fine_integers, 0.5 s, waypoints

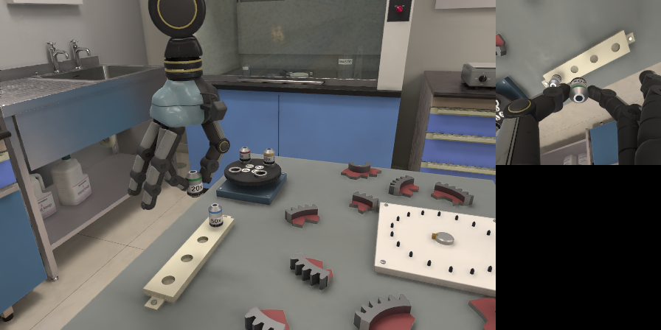R 699 15 164, 1 -1 -100, 64 77 0, 21, tips 0 -23 175, 30 99 175, 0 22 177, -30 99 175. Camera 463 552 428, 22 -89 -39, -97 -23 -3
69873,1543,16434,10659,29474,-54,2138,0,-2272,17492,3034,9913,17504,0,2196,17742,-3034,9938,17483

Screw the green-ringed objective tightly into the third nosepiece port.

66859,-7385,17434,-2637,31332,-10,669,0,411,16232,3034,9888,17520,0,-2279,15344,-3034,9913,17499
